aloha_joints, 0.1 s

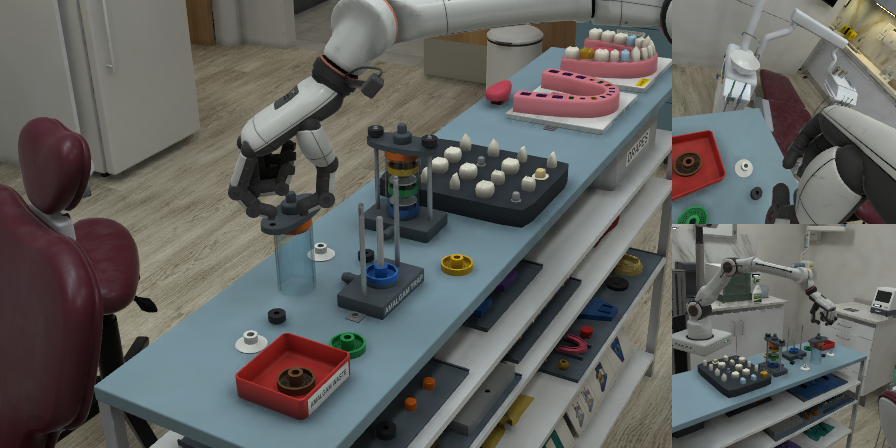R joints -4 33 63 -4 57 -28, 815 105 177, -3 5 -100, 97 23 -2, 11, tips 24 43 155, 25 90 157, 8 61 105, -14 57 94, -31 56 84. Torso joints 482. Base. Camera 558 1311 802, 14 -88 -46, -99 -13 -5
[-0.064, 0.578, 1.103, -0.078, 0.997, -0.491, 0.08, 0.024, 0.043, 0.155, 0.025, 0.090, 0.157, 0.008, 0.061, 0.105, -0.014, 0.057, 0.094, -0.031, 0.056, 0.084, 0.482, 0.000, 0.000, 0.000]

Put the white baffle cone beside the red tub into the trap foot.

[-0.103, 0.710, 0.953, -0.104, 0.995, -0.439, 0.08, 0.024, 0.043, 0.155, 0.025, 0.090, 0.157, 0.008, 0.062, 0.106, -0.014, 0.057, 0.093, -0.030, 0.056, 0.084, 0.482, 0.000, 0.000, 0.000]
